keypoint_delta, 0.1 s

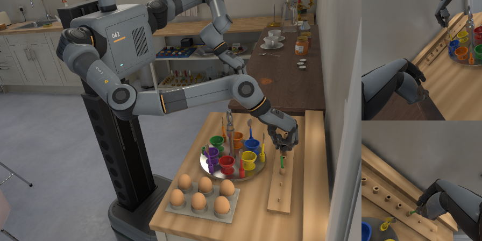R 228 538 711, 0 100 -1, 94 -1 -33, 0, tips 17 38 124, 24 54 125, 6 54 125, -13 40 66. L 150 493 1095, 0 100 -1, -81 0 58, 23, tips 17 -27 123, 25 -66 125, 6 -66 124, -13 -41 67. Base. Camera 655, -7 50 86, 99 14 0

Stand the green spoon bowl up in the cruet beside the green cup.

R500488500496500501505500498t501513495i500496498m500496497r500500497 L500500500497500503504500497t500500500i500500500m500500500r500500499 B500500500
